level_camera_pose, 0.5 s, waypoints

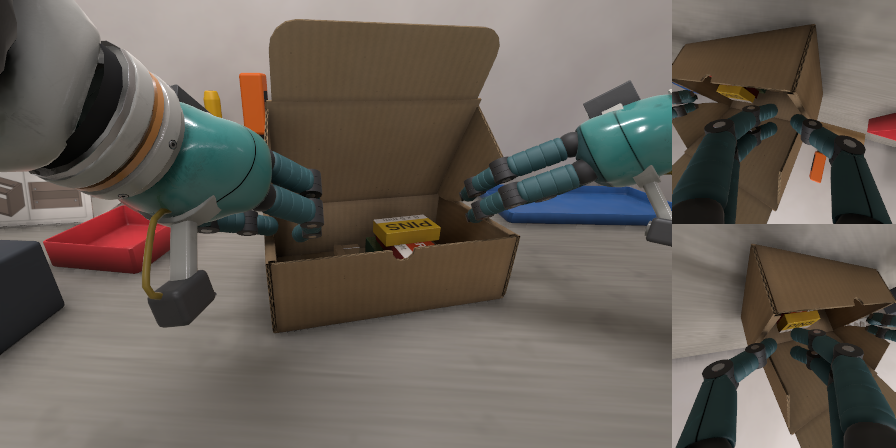R 152 110 309, -63 58 52, -75 -27 -61, 14, tips 0 -17 145, 12 15 147, -12 14 147. L -48 112 262, 30 59 75, -95 25 18, 14, tips 0 16 145, 12 -15 147, -12 -15 146. Base. Head -16 23. Camera 207, 0 40 92, 100 0 0
R538528327437558552425473439014t500500500i500500500m500500500 L488528315530559575405525518014t500500500i500500500m500500500 B500500500 E500500

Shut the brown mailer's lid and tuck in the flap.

R546520325436559549429477434015t500499500 L487525311531562572405526519014i500499500
